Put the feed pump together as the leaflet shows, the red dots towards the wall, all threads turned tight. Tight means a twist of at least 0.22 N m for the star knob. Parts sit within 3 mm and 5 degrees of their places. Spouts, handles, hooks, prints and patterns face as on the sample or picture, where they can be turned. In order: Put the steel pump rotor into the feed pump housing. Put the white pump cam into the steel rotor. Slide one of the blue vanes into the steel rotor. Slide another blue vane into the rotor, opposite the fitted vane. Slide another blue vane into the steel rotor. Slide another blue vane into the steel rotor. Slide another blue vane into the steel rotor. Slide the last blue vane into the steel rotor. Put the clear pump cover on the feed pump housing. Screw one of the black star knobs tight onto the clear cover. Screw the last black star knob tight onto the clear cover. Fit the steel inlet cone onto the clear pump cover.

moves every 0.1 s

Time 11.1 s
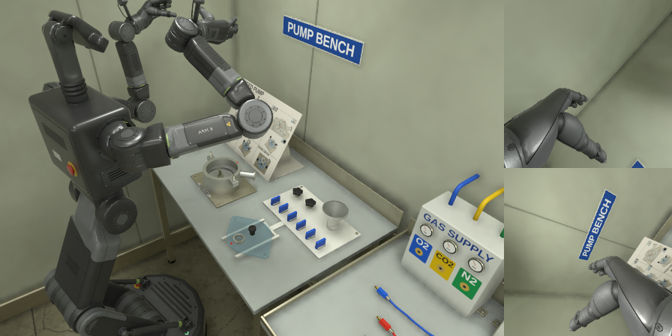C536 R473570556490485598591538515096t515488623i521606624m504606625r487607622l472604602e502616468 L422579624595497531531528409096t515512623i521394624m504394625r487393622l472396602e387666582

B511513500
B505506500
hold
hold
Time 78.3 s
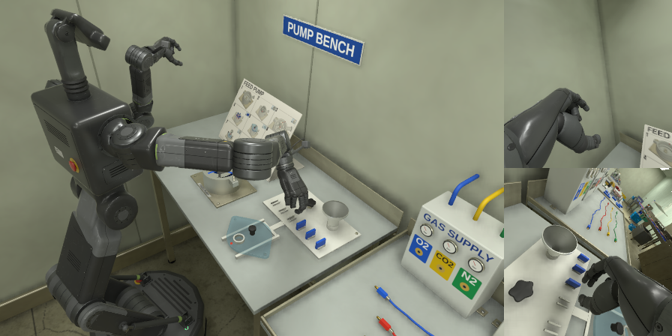C536 R539704476499600500551501414022t515529624i524565625m507565625r490540566l479539560e500624431 L429619604552564556514559420034t515487624i515419626m506457574r490459566l479461560e385674582

R514526487500493499500
R505521495500497499500
R500511500
hold
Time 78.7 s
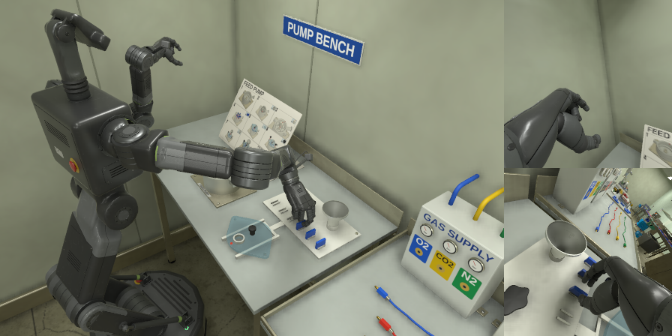C536 R543713472500600500557500418022t515529624i524565625m507565625r490540566l479539560e500628430 L429620604552564556514559420034t515487624i515419626m506457574r490459566l479461560e385674582

hold
hold
hold
hold
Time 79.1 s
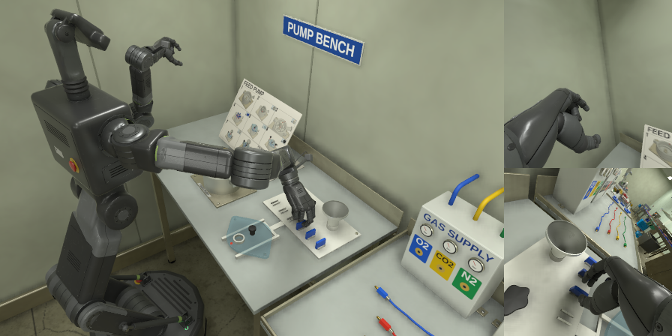C536 R543713472500600500557500418022t515529624i524565625m507565625r490540566l479539560e500628430 L429619604552564557514559420034t515487624i515419626m506457574r490459566l479461560e385674582

hold
R498503501500502500500t500505500i500495500m500495500
R498508502500504499500
R498509502t500505500i500495500m500495500
R498507501t500505500i500494500m500494500
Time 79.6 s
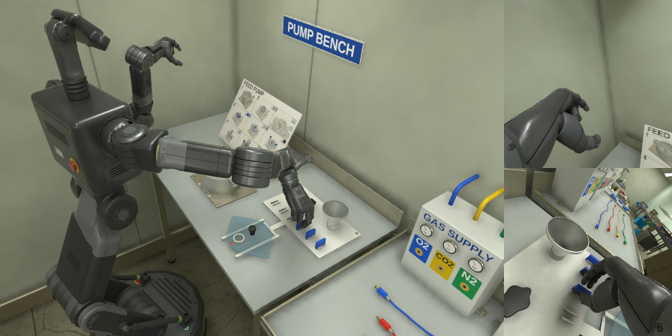C536 R543716473501600500554500416012t515533625i524560626m507561625r490540566l479539560e501629432 L429620604552564557514559420034t515487624i515419626m506457574r490459566l479461560e385674582

R499503500t500505500i500495500m500494500
R499501500t500505500i500494500m500494500
Rt500500499i500495500m500499500
Rt501507498i499497499m499497498r500500499
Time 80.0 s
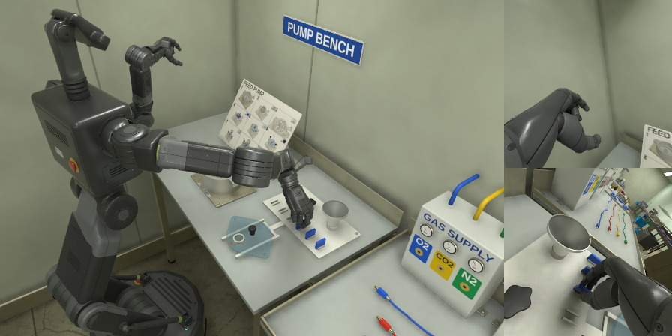C536 R543717473501600500554500416005t515535625i524556626m507556626r490540566l479539560e501630432 L429619604552564557514559420034t515487624i515419626m506457574r490459566l479461560e385674582

Rt501514495i498495497m499494496r500500497l500500498
Rt502519493i498493496m499492496l501500497
Rr500500497
R498497500i499491497r500500497l501501497
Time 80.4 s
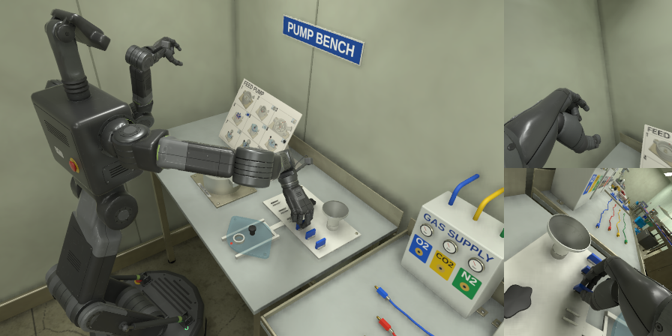C536 R543717473501600500554500416003t515538624i524556625m506556625r491540563l479539557e501630433 L429620604552564557514559420034t515487624i515419626m506457574r490459566l479461560e385674582

R498491500t502516494m499491496r500500497
R499485500r500500497l500500498
R499481500r500500497l500500498
R499481500
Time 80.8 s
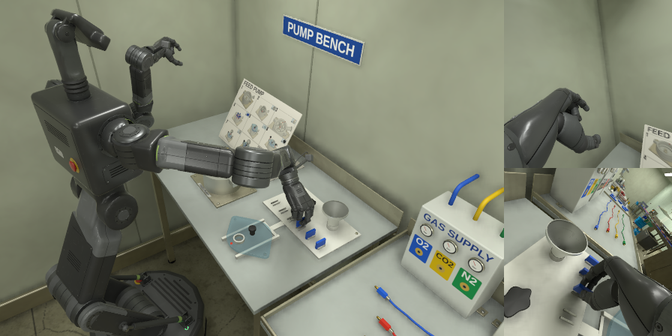C536 R543713473501600500554500416003t515538624i524555626m506556625r491540560l479539554e500628431 L429620604552564557514559420034t515487624i515419626m506457574r490459566l479461560e385674582

R497481501500501500500r499501498l500501498
R496482502
R493482504500502500500
R489482508500504500500r500501498l500501499
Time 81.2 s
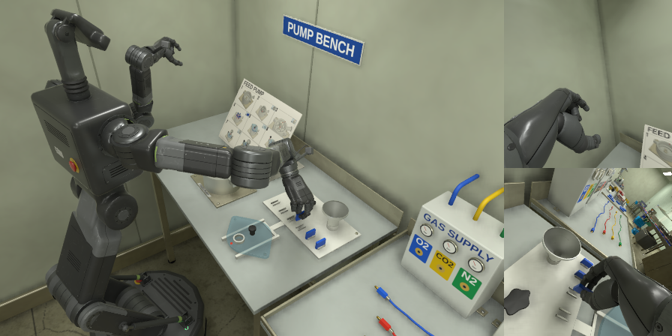C536 R542706474500600500553500415003t515538624i524555626m506556625r490540558l479540552e500627429 L429620604552564557514559420034t515487624i515419626m506457574r490459566l479461560e385674582

R479482516500508500500
R470483524500511500500
R461483532500514500500i497491496r500502499l500501499e507493527
R457483535500515500500e507492531
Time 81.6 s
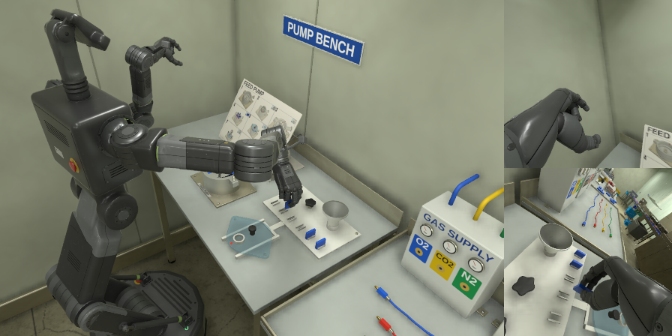C536 R531700482501600500540500409003t515538624i524555626m506555625r490541556l478541551e502625435 L429619604552564557514559420034t515487624i515419626m506457574r490459566l479461560e385674582

R455483536500516500500e506492534
R454484536500517501500e505494536
R453485536500517501500e503488540
R454485536500517501500e501483542
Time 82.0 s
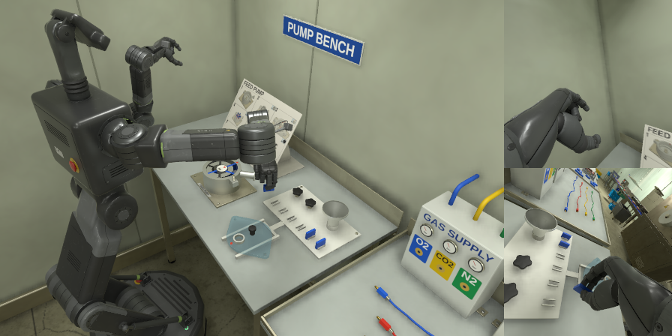C536 R513694497501600500519500402003t515538624i523556625m506555625r490543556l478542551e504621450 L429619604552564557514559420034t515487624i515419626m506457574r490459566l479461560e385674582

R454485537500517500500e498481543
R454485538500517500500e496486543
R453489537500517501500e494492543
R453491537500518501500e491489543
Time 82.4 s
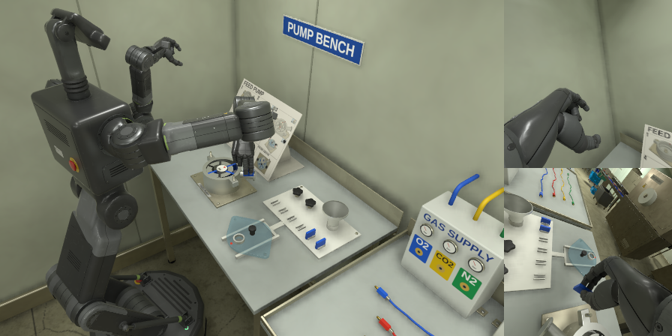C536 R496688511501600500496500400003t515538624i523556625m506555625r490543556l478542551e502615467 L429620604552564557514559420034t515487624i515419626m506457574r490459566l479461560e385674582

R453496537500518501500e489491544
R452500538501518500500t501516494m500492496
R453505538501517500500
R455508537501517500500
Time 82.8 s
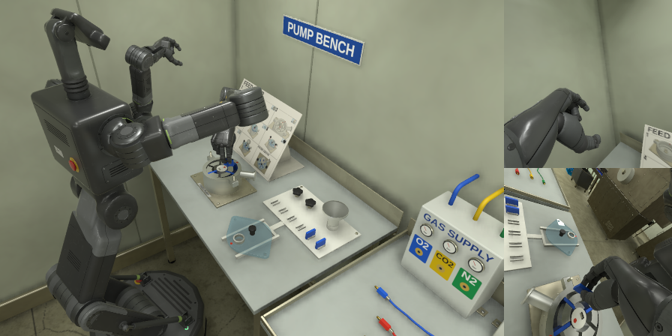C536 R477688526501600499472500404003t515538624i523555625m506555625r490543556l478542551e498614483 L429620604552564557514559420034t515487624i515419626m506457574r490459566l479461560e385674582

R460509532501515501500
R466509527501513501500
R476509518501508501500
R485509510501505500500
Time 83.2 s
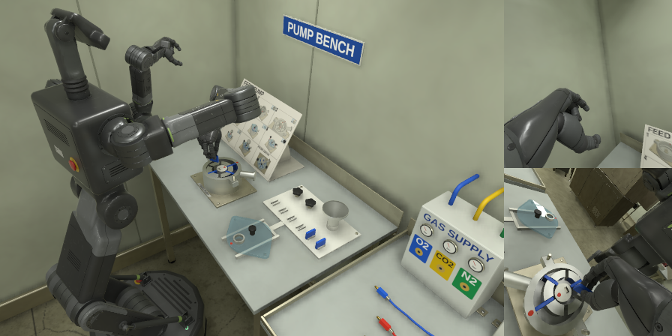C536 R464692537500600499456500410003t515538624i523555625m506555625r490543556l478542551e493618494 L429620604552564556514559420034t515487624i515419626m506457574r490459566l479461560e385674582

R493508504
R498508501500501500500
R499508500
R499507500
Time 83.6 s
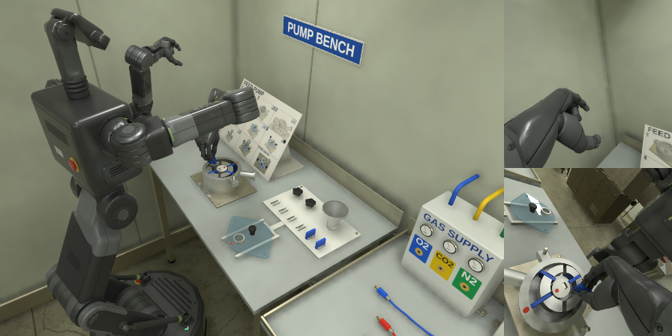C536 R462696539500600499454500411003t515538624i523555625m506555625r490543556l478542551e492620496 L429620604552564556514559420034t515487624i515419626m506457574r490459566l479461560e385674582

R499504499
hold
hold
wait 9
R500500499
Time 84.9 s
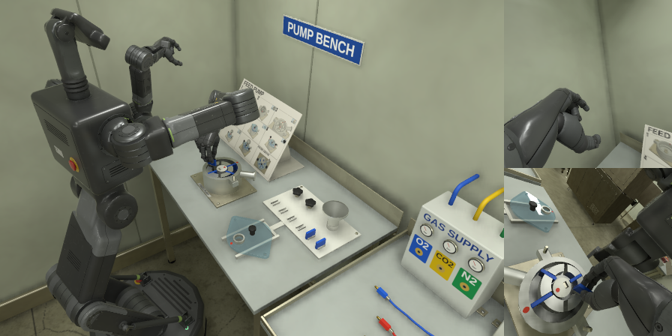C536 R462697538500600500454500411003t515538624i523555625m506555625r490543556l478542551e492621496 L429620604552564556514559420034t515487624i515419626m506457574r490459566l479461560e385674582

hold
hold
hold
hold
R500500499500499501500
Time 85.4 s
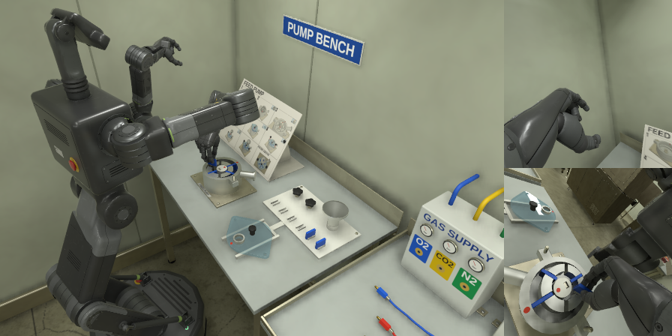C536 R462698538500600500454500411003t515538624i523555625m506555625r490543556l478542551e493621496 L429620604552564556514559420034t515487624i515419626m506457574r490459566l479461560e385674582

R500503499500499502500
R500504499500499502500
R500505499t500516495
R500504500
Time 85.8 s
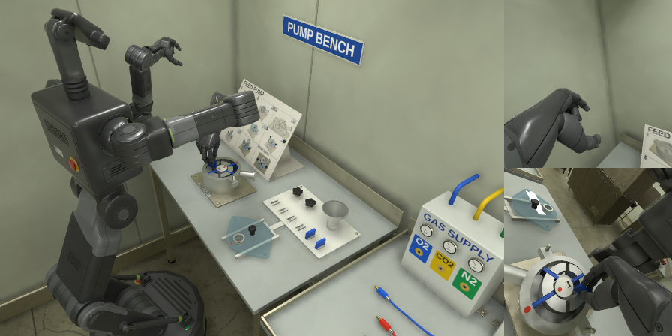C536 R462700538498600499455499411003t514537624i523555625m506555625r490543556l478542551e493623496 L429620604552564556514559420034t515487624i515419626m506457574r490459566l479461560e385674582

R499505500
R499505500
R499505499
R499504499
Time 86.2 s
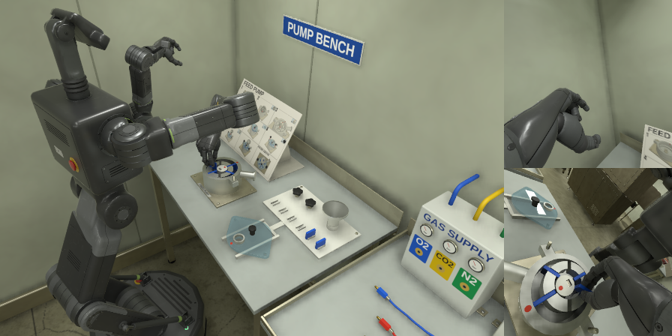C536 R462702538498600499455499411003t514537624i523555625m506555625r490543556l478542551e493624497 L429620604552564556514559420034t515487624i515419626m506457574r490459566l479461560e385674582

R499504499
hold
hold
hold
Rt501512496i499494498m500494497
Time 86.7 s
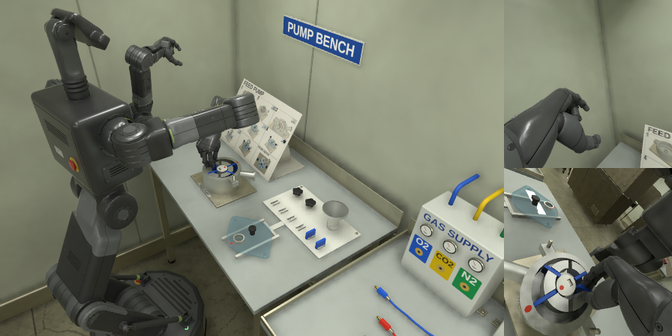C536 R462703538498600499455499411003t514537624i523555625m506555625r490543556l478542551e493625497 L429620604552564556514559420034t515487624i515419626m506457574r490459566l479461560e385674582

R499498500t500504499i500498499m500498499e499496501
Rt500499500i500501500m500501500
Rt500499500i500501500
R499499499t500498500i500502500m500502500
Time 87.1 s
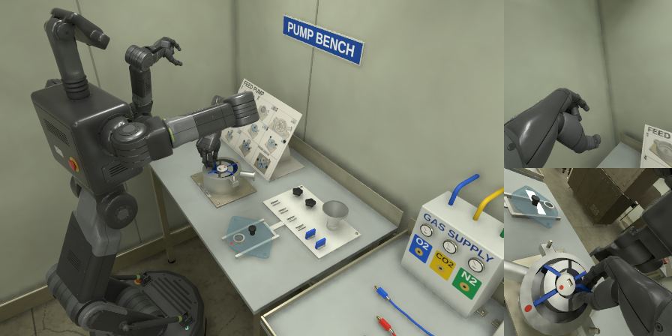C536 R462703538498600499455499411007t514535625i523557625m506557626r490543556l478542551e492624497 L429620604552564556514559420034t515487624i515419626m506457574r490459566l479461560e385674581

R499497499t500498500i500502500m500502500
R499492499t500494500i500505500m500506500r500499501l500499501
R500486499t500493500i500507500m500507500r500497503
R503483496500502500500t501495500r500498506l501498505
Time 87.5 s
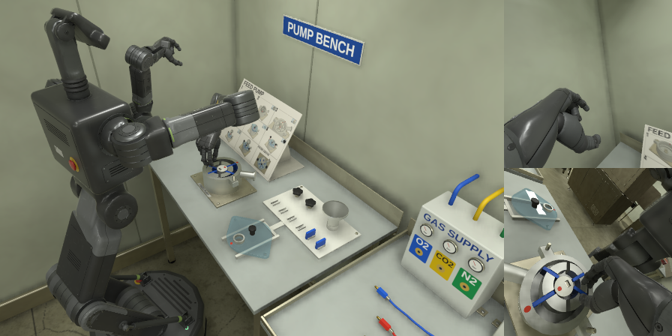C536 R462699538498600500455499411019t514529625i523563625m506563625r490541558l478541552e492622497 L429620604552564556514559420034t515487624i515419626m506457574r490459566l479461560e385674582

R508483492500506500500r500499504l500499503
R517485484500512500500r500500503l501499506
R527487475500519500500r500500502
R537488466500525500500l501499504
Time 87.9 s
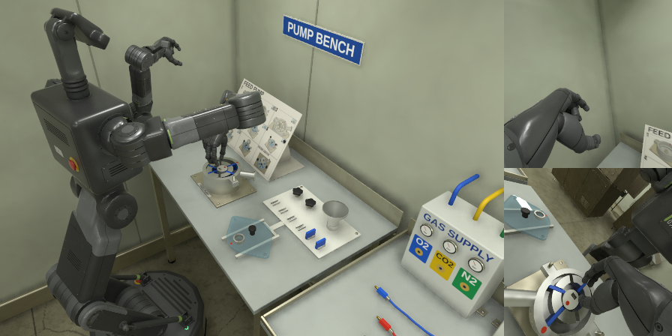C536 R471694531498600500438499421022t515528625i523565625m506565626r490540562l479540558e497619487 L428620604552564556514559420034t515487624i515419626m506457574r490459566l479461560e385674582

R543490461500529500500r500500502
R545493459500531500500r500500502
R545496459500532500500r500500502e508499437
R545500459500533500500r500500502e504503441
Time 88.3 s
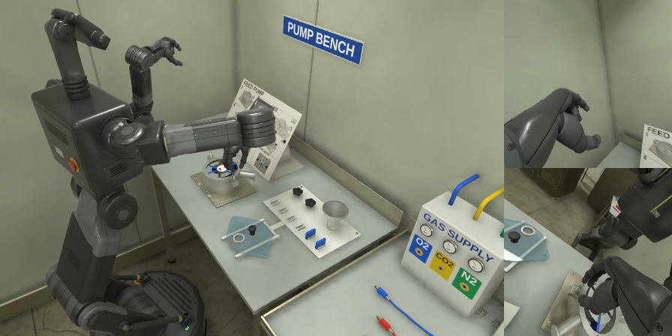C536 R489692515498600501411499454022t515528625i523565625m506565626r490540565l479539559e503618461 L429620604552564556514559420034t515487624i515419626m506457574r490459566l479461560e385674582

R545502460499532499500e500505446
R545505460499532499500e497507450
R544507460499531499500
R544509459500531499500
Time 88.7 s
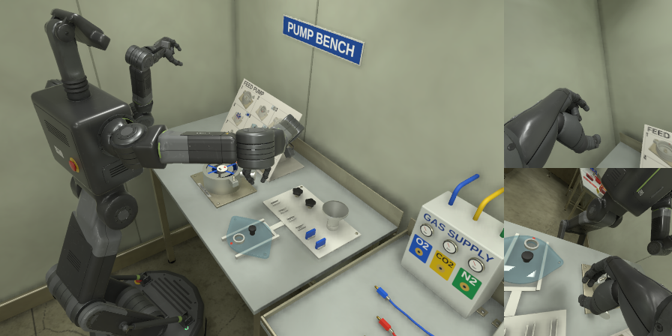C536 R508694499499600501400499497022t515528625i523565625m506565626r490540566l479539559e502621440 L429620604552564556514559420034t515487624i515419626m506457574r490459566l479461560e385674582

R544509460500531499500
R544509460500531500500
R544508461499531500500
R545508460499531499500
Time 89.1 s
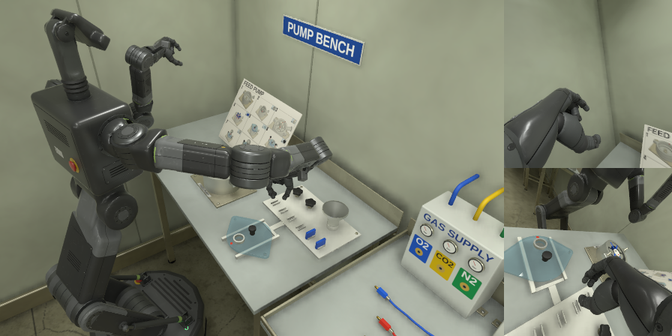C536 R526698483499600501408499540022t515528625i523565625m506565626r490540566l479539559e499625428 L429619604552564557514559420034t515487624i515419626m506457574r490459566l479461560e385674582

R545508460499531499500
R544510459500532499500e496506491
R542512462500530499500
R536518467499526499500
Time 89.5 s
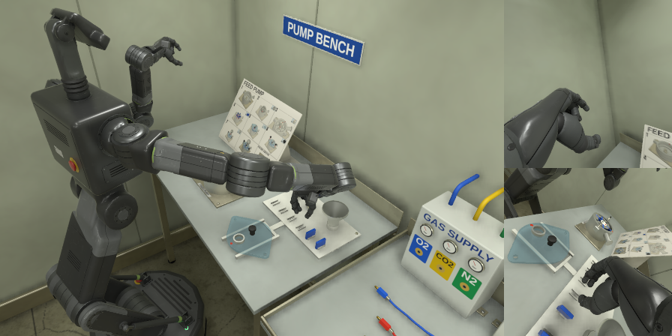C536 R544703467500600501433499574022t515528625i523565625m506565626r490540566l479539559e498628423 L429619604552564557514559420034t515487624i515419626m506457574r490459566l479461560e385674582

R526525477499519499500
R514526488500510499500
R505521496500504499500
R499511500
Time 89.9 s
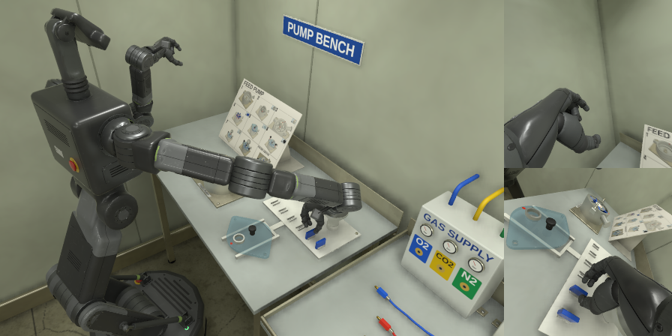C536 R550713462500600500444500583022t515528625i523565625m506565626r490540566l479539559e499633427 L429620604552564556514559420034t515487624i515419626m506457574r490459566l479461560e384674582

hold
hold
hold
hold
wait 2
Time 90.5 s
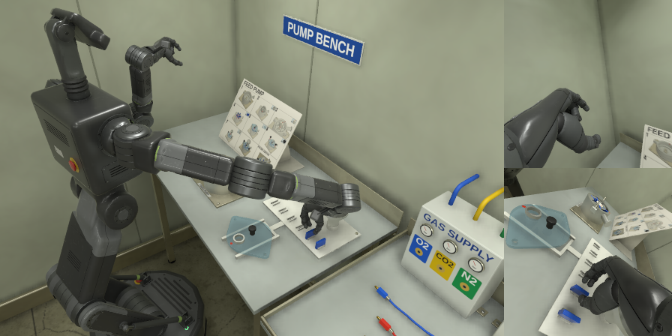C536 R550713462500600500444500583022t515528625i523565625m506565626r490540566l479539559e499634427 L429620604552564557514559420034t515487624i515419626m506457574r490459566l479461560e385674582

hold
hold
R498498501
hold
hold
R498498500
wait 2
R498503499500502500500t500507500i500495500m500494500
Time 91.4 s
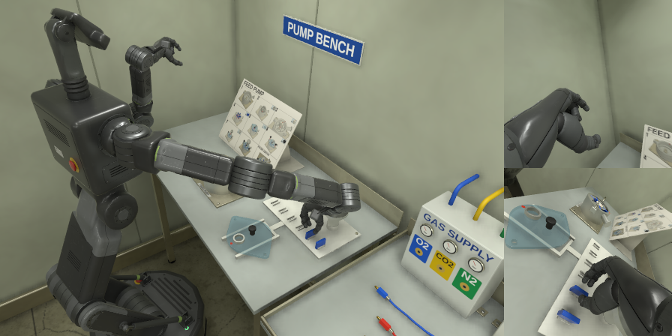C536 R550713463500600500444500583022t515528625i523565625m506565626r490540566l479539559e499634427 L429619604552564557514559420034t515487624i515419626m506457574r490459566l479461560e385674582

R498507498500503501500
R498509498i500495500m500494500
R498508500500501500500t500506500i500495500m500494500
R498504500t500506500i500495500m500494500
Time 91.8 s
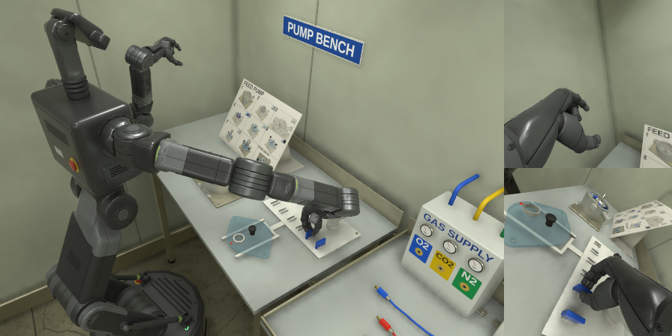C536 R550717462500600500446500584008t515535625i523559625m506558626r490540566l479539559e499636428 L429620604552564557514559420034t515487624i515419626m506457574r490459566l479461560e385674582

Rt500506500i500495500m500494500
Rt500503499i500499500m500498499
Rt501510496i500497498m499496497r500500499l500500499
Rt502516493i499494497m499493495r500500497l500500497
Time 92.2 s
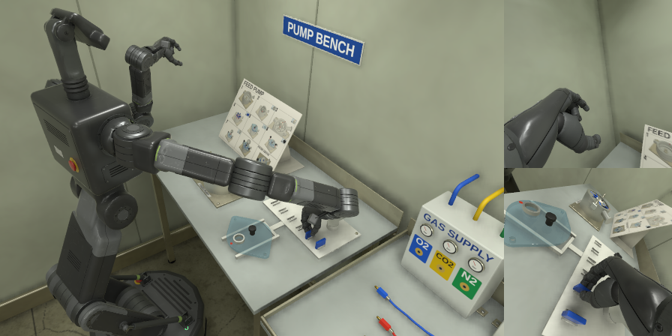C536 R550717462500600500446500584005t515537625i524557626m507556626r490540565l479539559e499636428 L429620604552564557514559420034t515487624i515419626m506457574r490459566l479461560e385674582

Rt502520492i498492496m499490495
Rt502518493r500500497
R498497500r500500497l501501498
R498492500l501501498
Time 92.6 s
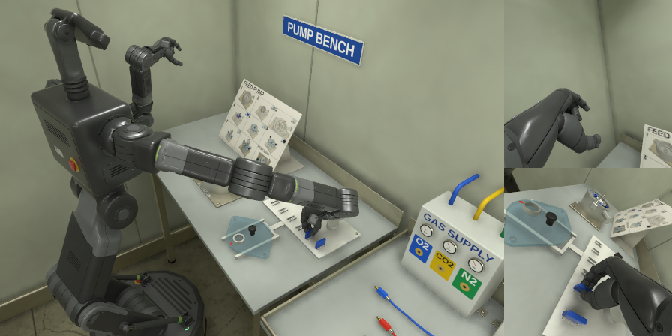C536 R550717462500600500446500584003t515538624i523557625m506556626r491540562l479539556e499636428 L429620604552564557514559420034t515487624i515419626m506457574r490459566l479461560e385674582

R499485500r500500497l501501498
R499481500i499492498r500500497l500500498
R498481501
R497481501r499501498l500500498
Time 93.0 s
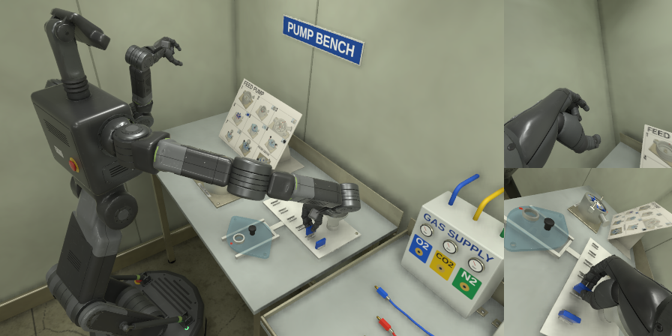C536 R550711462500600500446500584003t515538624i523557625m506556625r491540559l479540553e498633425 L429619604552564557514559420034t515487624i515419626m506457574r490459566l479461560e385674582

R495481502500499500500
R493482505500498500500
R489483508500496500500t501517494r500501499l500501499
R481483514500493500500
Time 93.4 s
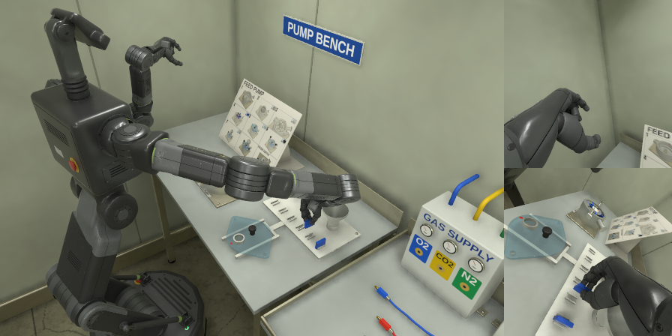C536 R548705464500600500444500583003t515538624i523557626m506556625r490541557l479540552e497630422 L429619604552564557514559420034t515487624i515419626m506457574r490459566l479461560e385674582

R472483521500490500500
R463484529500486500500r500501499l500501499
R457485534500484500500
R454486536500483500500
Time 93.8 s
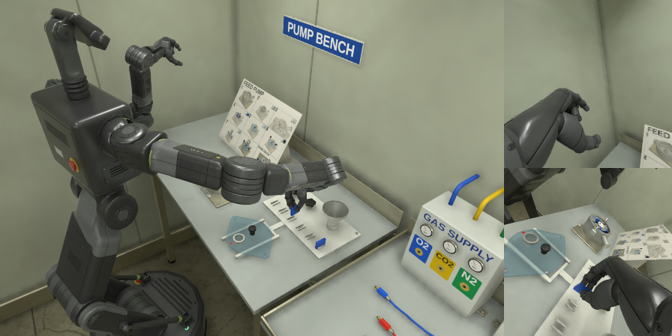C536 R534699474500600500430500572003t515538624i523556625m506555625r490542556l478542551e495628417 L429619604552564557514559420034t515487624i515419626m506457574r490459566l479461560e385674582

R454486536500483501500
R454486536500483501500
R453487536500483501500
R454487536500483500500
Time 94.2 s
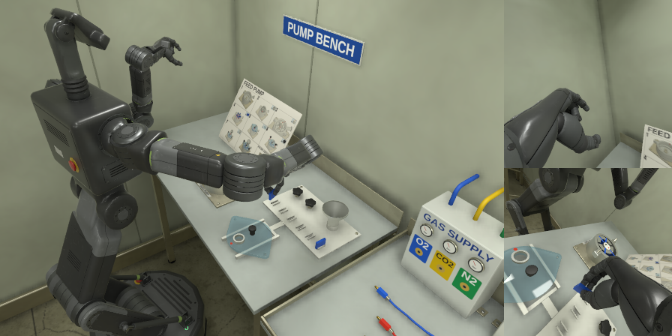C536 R516694489500600500415500553003t515538624i523556625m506555625r490542556l478542551e496626419 L429620604552564557514559420034t515487624i515419626m506457574r490459566l479461560e385674582

R454487536500483500500e508490520
R454486536501483500500
R454486536501483501500
R454489536500483501500
